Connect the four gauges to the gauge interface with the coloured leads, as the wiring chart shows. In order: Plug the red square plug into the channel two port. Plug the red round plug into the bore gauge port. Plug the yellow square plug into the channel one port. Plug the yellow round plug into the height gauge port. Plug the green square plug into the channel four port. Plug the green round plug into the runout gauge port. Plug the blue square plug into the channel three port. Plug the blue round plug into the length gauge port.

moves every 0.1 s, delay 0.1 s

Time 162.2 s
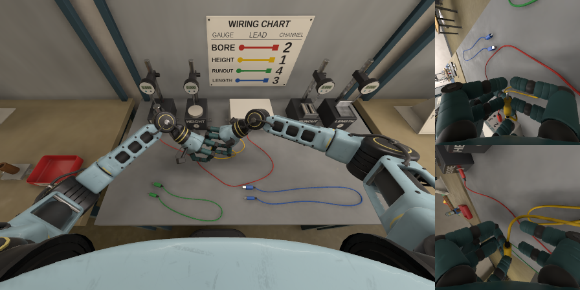C557 R494630333428569496568570478032t519476609i519524609m481524609r481476609e594576289 L497629319568570479433571521002t519511606i519492604m481488607r481512607e411596271 E500557

hold
hold
hold
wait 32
R500500499498499501500
R500500498495497502500
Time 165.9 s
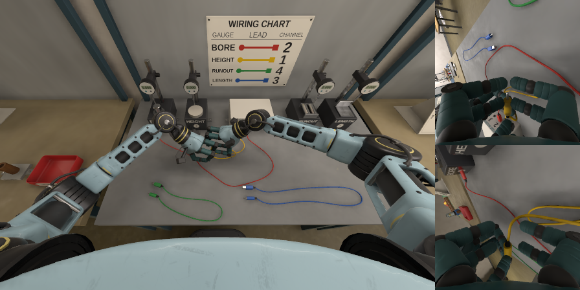C557 R494630333428569497568570478032t519476609i519524609m481524609r481476609e594576289 L497629319568570479433571521002t519511606i519492604m481488607r481512607e411596271 E500557

R499501498490495503500
R498501498486493505500
R498501498486493505500
R498500497489494505500
R499500497493496503500
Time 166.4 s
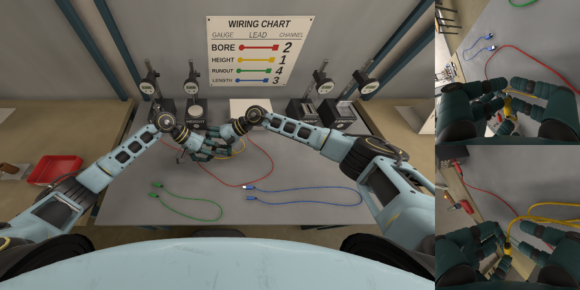C557 R494631332425564482566570473032t519476609i519524609m481524609r481476609e588579290 L497629319568570479433571521002t519511606i519492604m481488607r481512607e411596271 E500557

hold
hold
Rt500505500i500495500m500495500r500505500
hold
Rt500505500i500495500
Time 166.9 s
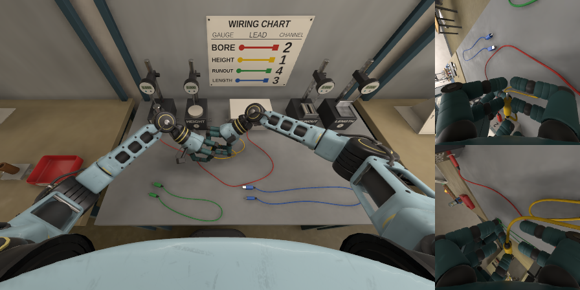C557 R494631332425562477566570471028t519478609i519522609m481522609r481478609e587580290 L497629319568570479433571521002t519511606i519492604m481488607r481512607e411596271 E500557

Rt500505500i500495500m500495500r500505500
Rt500505500i500495500m500495500r500505500
Rt500505500i500495500
Rt500505500i500495500m500495500r500505500
Rt500505500i500495500m500495501r500505501
